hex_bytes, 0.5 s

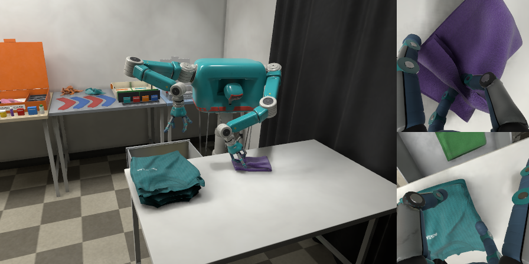R -90 596 1468, 0 100 0, 73 0 -69, 60, tips 0 -36 123, 95 0 110, 0 37 123, -93 0 111. L 272 776 1459, 54 84 4, 84 -54 5, 2, tips 0 4 121, 75 0 122, 0 -12 119, -76 0 122. Base. Camera 1615, 1 39 92, 100 -3 0

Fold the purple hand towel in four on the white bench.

8008008008008008008698008008008008008008008008008008008007F87DB8107E27FC7FBFFF8008268208278007EC8007E282F7E18007F4800800800
